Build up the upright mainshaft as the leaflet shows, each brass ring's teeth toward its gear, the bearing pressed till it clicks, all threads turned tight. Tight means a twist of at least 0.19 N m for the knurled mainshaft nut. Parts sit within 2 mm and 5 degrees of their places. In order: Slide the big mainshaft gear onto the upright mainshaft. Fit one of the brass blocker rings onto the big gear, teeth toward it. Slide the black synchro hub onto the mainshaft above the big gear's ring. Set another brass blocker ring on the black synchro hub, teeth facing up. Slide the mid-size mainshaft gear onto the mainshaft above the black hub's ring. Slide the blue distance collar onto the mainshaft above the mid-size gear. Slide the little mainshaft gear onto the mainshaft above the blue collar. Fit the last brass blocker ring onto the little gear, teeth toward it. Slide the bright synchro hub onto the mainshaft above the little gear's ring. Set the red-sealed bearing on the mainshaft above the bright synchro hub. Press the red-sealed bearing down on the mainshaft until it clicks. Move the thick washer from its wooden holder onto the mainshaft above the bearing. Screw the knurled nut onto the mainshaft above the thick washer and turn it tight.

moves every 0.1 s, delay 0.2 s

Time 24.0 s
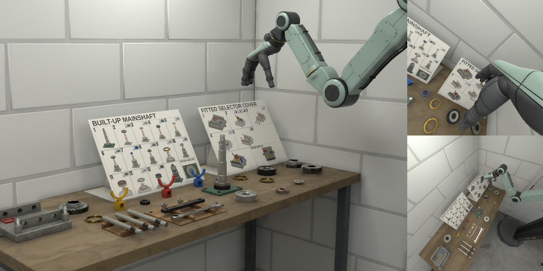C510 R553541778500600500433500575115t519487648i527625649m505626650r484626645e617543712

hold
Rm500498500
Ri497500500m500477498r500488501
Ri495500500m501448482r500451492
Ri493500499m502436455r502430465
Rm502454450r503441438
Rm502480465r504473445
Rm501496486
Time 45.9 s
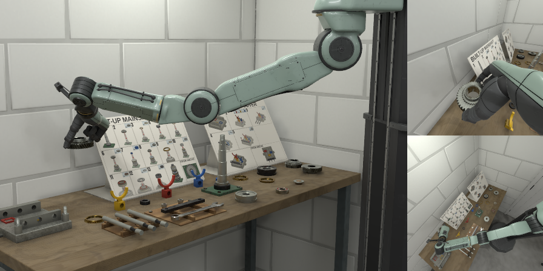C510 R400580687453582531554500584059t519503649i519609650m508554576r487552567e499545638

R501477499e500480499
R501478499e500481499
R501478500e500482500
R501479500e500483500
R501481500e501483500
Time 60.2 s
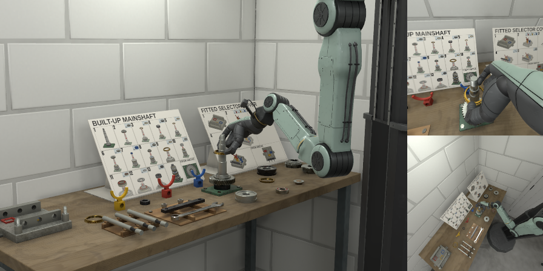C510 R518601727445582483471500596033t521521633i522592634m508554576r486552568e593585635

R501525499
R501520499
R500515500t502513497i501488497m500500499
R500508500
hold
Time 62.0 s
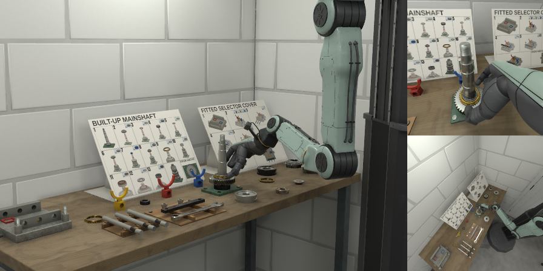C510 R522617729445582484471500596044t520513645i520600647m508552582r486549573e595585631

R539487539t501492500i500507500r500500502
R540491545499498499500t499495500m500500501
R539495549500498499500t498498500
R538498551500498499500
R536501551500498499500
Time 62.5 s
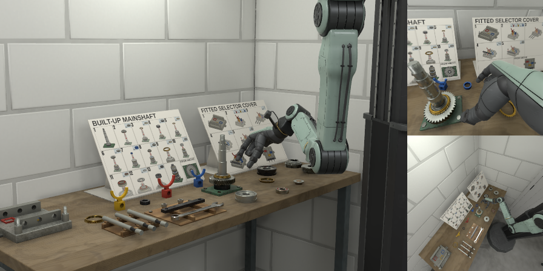C510 R543609750446582481468500595065t521499649i520613650m508552589r487548579e593583652

R535502551
R533504548500499500500
R532506546
R529507542501499499500
R527508538
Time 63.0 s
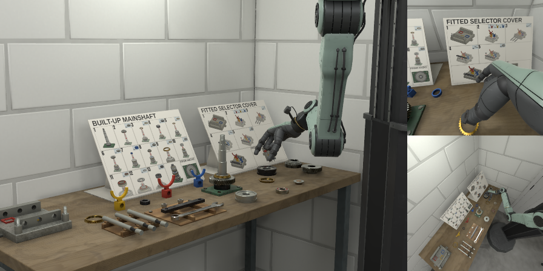C510 R563610777446581479464501593065t519498649i520613650m508552589r487548579e599574680

R523508531501500499500
R517507523501500499500
R510505513
R504502505
hold
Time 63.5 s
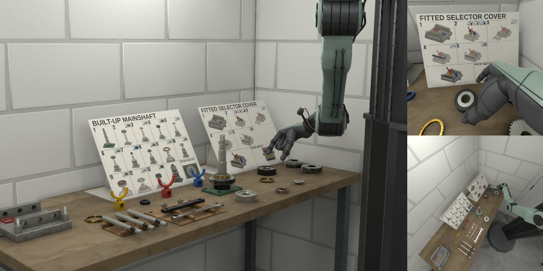C510 R576615795446581478462500593065t519498649i520613650m508552589r487548579e606563697

hold
R491508497
R483516494
R479523492
R479526492
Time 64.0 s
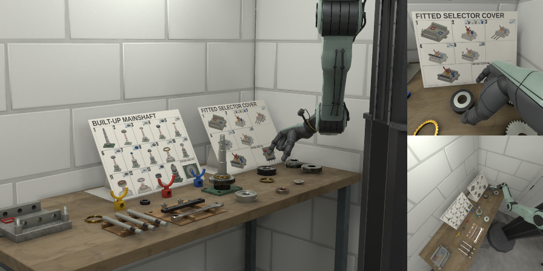C510 R574617794447582479463500593065t519498649i520613650m508552589r487548579e604564695

R486524494
R494519497
R499510499
R500503500
hold
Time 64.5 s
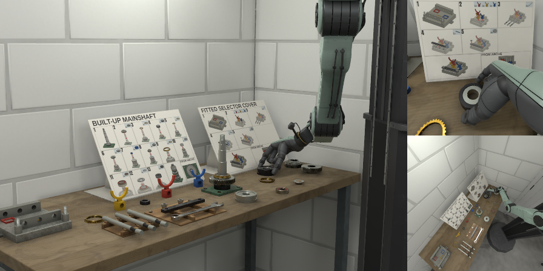C510 R566629791447582478463500593065t519498649i520613650m508552589r487548579e601566694

hold
Rt500502500i500497500
Rt500505500i500494500
Rt500505500i500494500
Rt500505500i500494500
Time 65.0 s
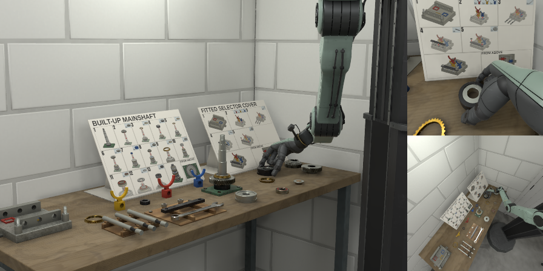C510 R566629791447582479463500593062t520500649i520610650m508552589r487548579e601566694

Rt500505500i500494500
Rt500505500i500494499
Rt500505500i500494495
Rt500504499i500500501
Rt500504500i500496501
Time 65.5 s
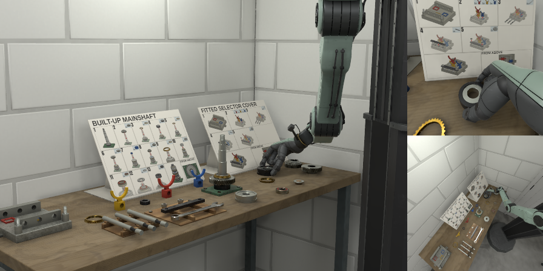C510 R566630791447582479463500593050t520508649i519602648m508552589r487548579e601566694

Rt500509500i501489501m500500498r500500498
Rt501515500i502481498m500500496r500500496
Rt501518500i502480498
R500498499t501520499i502481496m500500496r500500496
R498492496i502481495m500500496r500500497
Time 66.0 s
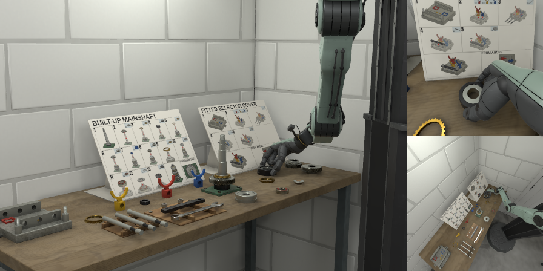C510 R566630792447582479463500593048t519509649i519600649m508552586r487548576e601566694

R495484493m500500496r500500497
R492474489500501500500t503520499m500500496r500501497
R489466485500501500500
R486463481500501500500m500500496r500501497
R484463477500502501500
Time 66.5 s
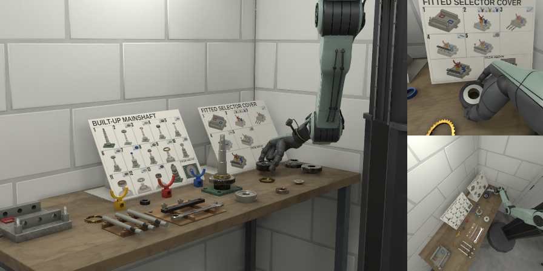C510 R564622788447582479464500593048t518509649i519600647m508552580r487549572e600569689

R483464475500502501500i502482497m500501497r500501497
R480462472500501501500
R477460469500502501500
R474459466499502501500t504520499m500501499r499501499
R472458462499502500500
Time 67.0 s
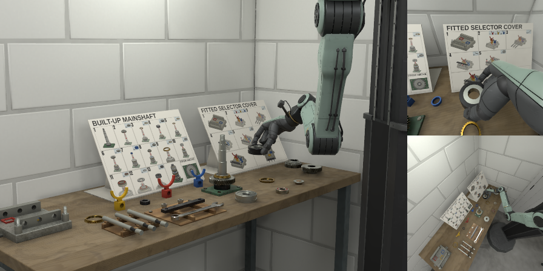C510 R553602774446582482468500595048t518509649i519600646m508553576r487550568e595577675

R470459459500503500500
R469461458500503501500
R468464456499503501500
R466468454499503501500
R466476455500502501500
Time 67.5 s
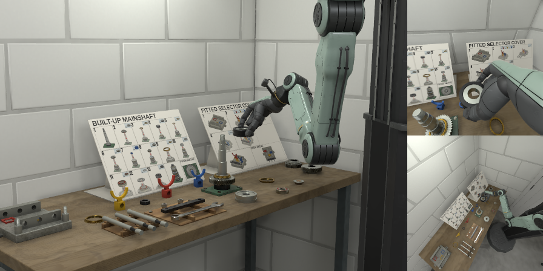C510 R535580750445582486475500597049t519509649i519600646m508554575r486551567e590582658

R468486458500502501500
R475495465
R483502475499501500500
R491504487
R497501496500500501500
